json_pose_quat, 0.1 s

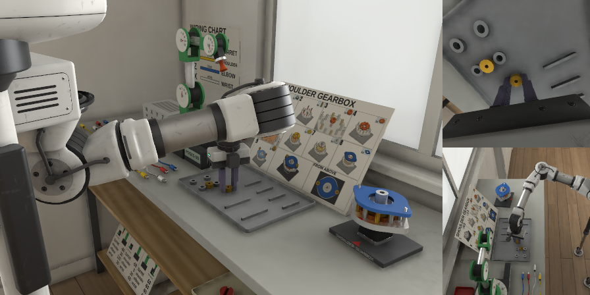R 752 99 21, 1 0 -100, 90 -44 1, 23. Base. Camera -10 -605 538, 67 65 -36, 69 -72 0
{"arm": {"position": [0.752, 0.099, 0.021], "rotation": [0.001, 0.848, 0.530, 0.004], "gripper": 0.023}, "base": [0.000, 0.000, 0.000]}

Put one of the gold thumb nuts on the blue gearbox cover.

{"arm": {"position": [0.753, 0.097, 0.038], "rotation": [0.001, 0.845, 0.534, 0.004], "gripper": 0.012}}
